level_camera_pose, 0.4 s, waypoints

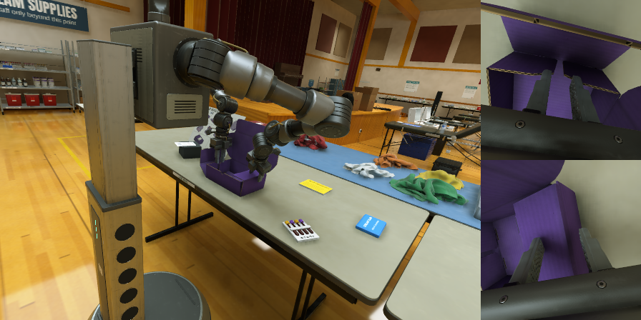R 116 431 1032, 1 85 52, 66 39 -65, 48. L -61 438 1201, 0 100 1, 71 0 71, 26. Base. Camera 1319, 4 33 94, 99 -11 0
R529608508501585552566539435048 L485609550500600501571500571026 B500500500

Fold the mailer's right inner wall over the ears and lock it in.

R526613514524588542570514430047 L484611550500600500571500571026
